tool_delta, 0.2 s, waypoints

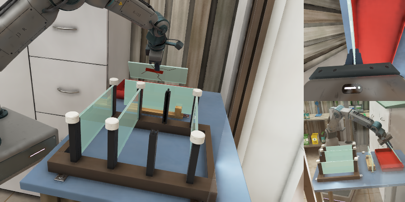R 44 243 1001, 10 82 56, -14 57 -81, 6. Camera 375, 3 37 93, 100 -8 0

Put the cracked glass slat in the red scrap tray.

R500503504500500500495
